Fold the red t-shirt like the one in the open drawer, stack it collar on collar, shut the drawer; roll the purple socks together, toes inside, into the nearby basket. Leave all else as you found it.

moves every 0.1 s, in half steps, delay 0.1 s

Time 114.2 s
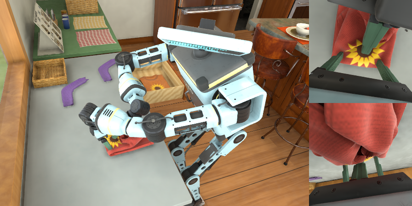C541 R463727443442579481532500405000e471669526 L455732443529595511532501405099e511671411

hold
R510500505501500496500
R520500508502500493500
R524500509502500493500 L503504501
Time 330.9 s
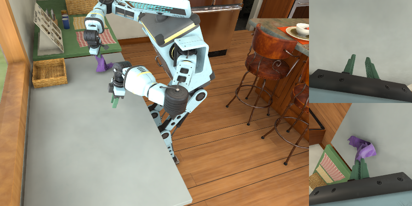C541 R419704599504587549493549413003e428633645 L459702478475596492531500405030e531652433

R502502455519476500500e494494420
R504508454517478501500e499488418
R506514456515480501500e504490418
R507522458515482501500e505504422
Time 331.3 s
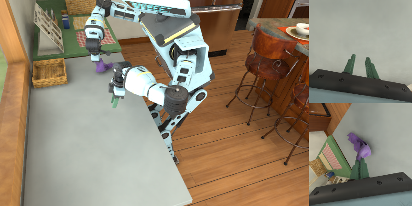C541 R420706589494580560506560421003e428631627 L459702478475596492531500405030e531652433

R507528458513484502500e506516426
R507532459513486502500
R508534461511488502500
R509536463511490501500
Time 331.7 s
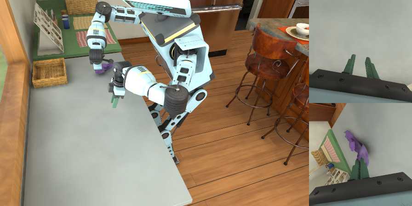C541 R422713580487573567514568428003e430636611 L459702478475597492531500405030e531652433

R509532463510490503500
R507534466510492503500
R508538468507494502500
R509538470504496501500
